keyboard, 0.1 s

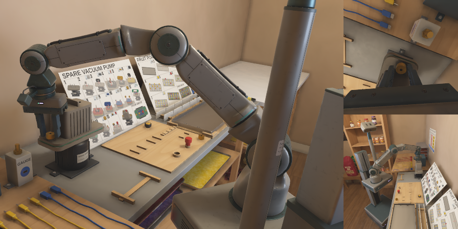R -326 412 852, 7 99 10, -100 6 7, 32. Base. Camera 563, 3 35 93, 100 -9 0

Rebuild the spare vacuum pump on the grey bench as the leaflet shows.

> x32
